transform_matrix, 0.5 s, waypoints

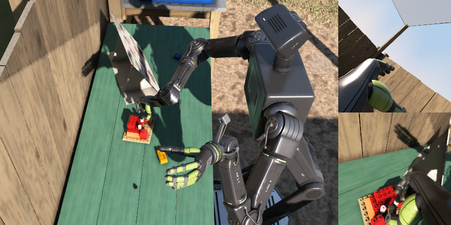R 530 -171 106, 31 19 -93, 53 -85 0, 13, tips 18 27 106, 17 67 108, 6 43 73, -9 40 64, -22 40 58. L 433 444 623, 98 9 16, 14 -92 -35, 96, tips 15 12 123, 21 -106 124, 4 -106 125, -13 -107 122, -28 -104 102. Base. Camera 457 1074 1512, -3 -67 -74, -100 3 2
right matrix: 0.790 0.527 0.313 0.530 0.490 -0.850 0.195 -0.171 0.369 0.000 -0.930 0.106; gripper: 0.013; thumb: 0.018 0.027 0.106; index: 0.017 0.067 0.108; middle: 0.006 0.043 0.073; ring: -0.009 0.040 0.064; little: -0.022 0.040 0.058
left matrix: -0.119 0.141 0.983 0.433 -0.372 -0.924 0.087 0.444 0.921 -0.355 0.163 0.623; gripper: 0.096; thumb: 0.015 0.012 0.123; index: 0.021 -0.106 0.124; middle: 0.004 -0.106 0.125; ring: -0.013 -0.107 0.122; little: -0.028 -0.104 0.102
base: 0.000 0.000 0.000

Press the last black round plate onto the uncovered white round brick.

right matrix: 0.466 0.865 0.183 0.533 0.804 -0.501 0.321 0.030 0.370 -0.003 -0.929 0.095; index: 0.018 0.067 0.107; middle: 0.006 0.043 0.074; ring: -0.010 0.040 0.066; little: -0.021 0.039 0.060
left matrix: -0.120 0.140 0.983 0.433 -0.371 -0.925 0.087 0.446 0.921 -0.354 0.163 0.622
